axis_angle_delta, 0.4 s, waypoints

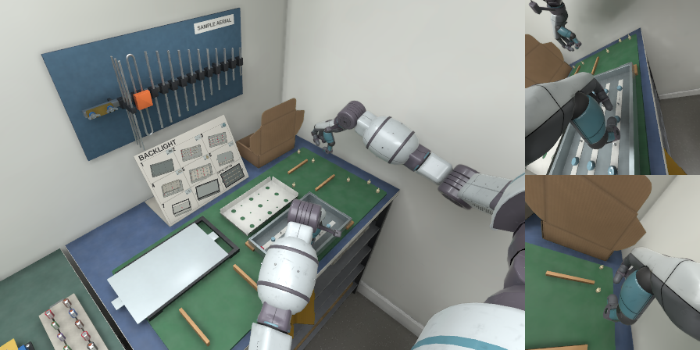R 771 -560 951, 0 0 -100, 94 -34 0, 16, tips 24 33 133, 26 83 135, 9 54 93. L 523 -186 891, 0 -1 -100, -42 91 -1, 7, tips 24 -38 133, 26 -78 135, 8 -54 91. Base. Camera 162 448 1783, 52 -54 -65, -71 -70 1

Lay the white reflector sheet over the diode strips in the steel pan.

right position: 0.0 0.0 -0.1; rotation: 0.45 -0.89 -0.11 0.4; gripper: 1.5; thumb: 0.0 0.0 0.0; index: 0.0 0.0 0.0; middle: -0.1 0.0 0.0
left position: -0.1 0.0 3.0; rotation: -0.55 0.16 0.82 0.6; gripper: 0.8; thumb: 0.0 0.0 -0.1; index: 0.0 0.0 0.0; middle: 0.0 0.0 0.1
base: 0.0 0.0 0.0
